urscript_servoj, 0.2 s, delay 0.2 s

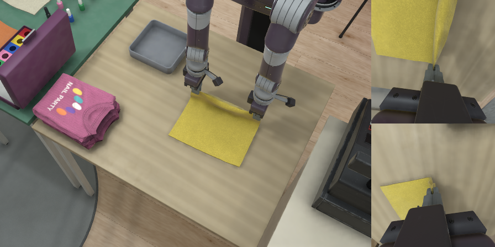R joints -20 49 43 84 5 6 103, 369 -72 77, -2 0 -100, -100 -4 2, 4. L joints -4 51 37 95 0 -2 -83, 357 167 76, -3 0 -100, -100 -5 3, 4. Torso joints 880. Base. Camera 1090 299 1300, -42 -24 -88, -50 87 0
servoj([-0.3564, 0.8555, 0.7489, 1.4583, 0.0859, 0.0998, 1.8035]) # right
rq_move(243) # right
servoj([-0.0735, 0.8941, 0.6520, 1.6526, 0.0031, -0.0311, -1.4539]) # left
rq_move(243) # left
set_torso([0.880])
set_base([0.000, 0.000, 0.0000])

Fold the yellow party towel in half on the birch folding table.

servoj([-0.3087, 0.9248, 0.6281, 1.3343, 0.0783, 0.3279, 1.7659]) # right
rq_move(255) # right
servoj([-0.0551, 0.9840, 0.4598, 1.5842, 0.0147, 0.1955, -1.4791]) # left
rq_move(255) # left
set_base([0.000, 0.000, -0.0001])
